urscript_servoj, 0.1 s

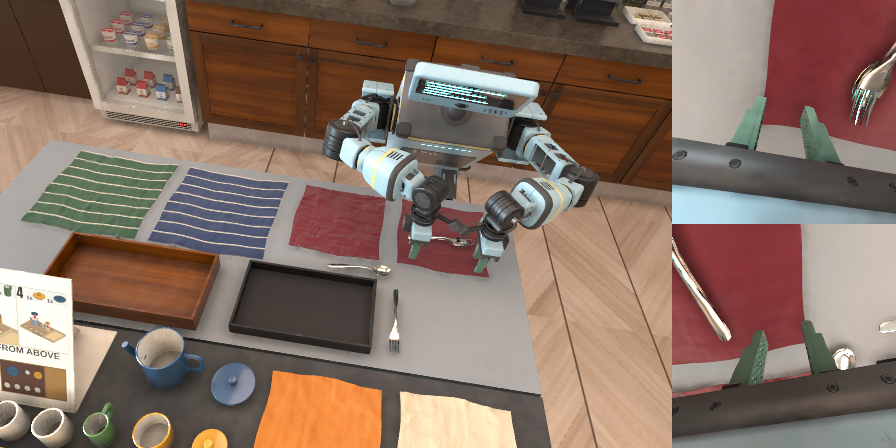R joints 149 19 -97 76 -73 92 -33, 616 -89 44, 0 0 -100, 100 0 0, 38. L joints 143 19 -88 75 99 -98 -33, 623 94 36, -1 0 -100, -100 0 1, 39. Torso joints 162. Base. Camera 1478 -282 1010, -69 -2 -73, -12 99 9
servoj([2.6073, 0.3276, -1.6976, 1.3334, -1.2794, 1.6132, -0.5819]) # right
rq_move(166) # right
servoj([2.4934, 0.3280, -1.5432, 1.3033, 1.7302, -1.7145, -0.5786]) # left
rq_move(165) # left
set_torso([0.162])
set_base([0.000, 0.000, 0.0000])

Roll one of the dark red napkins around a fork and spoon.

servoj([2.5874, 0.3288, -1.7057, 1.3407, -1.2942, 1.5932, -0.5701]) # right
rq_move(173) # right
servoj([2.4733, 0.3327, -1.5477, 1.3157, 1.7159, -1.6988, -0.5739]) # left
rq_move(172) # left
